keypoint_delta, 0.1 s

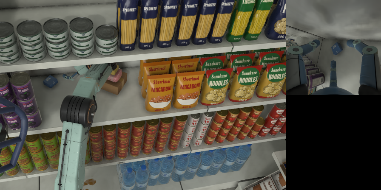R -275 1112 1068, -79 51 34, 50 86 -12, 78, tips 0 -47 147, 41 24 147, -41 24 147. Camera 2234, 6 77 63, 100 -8 0

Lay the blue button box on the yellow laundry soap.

R455520490511507516505498506t500500500i500500500m500500500
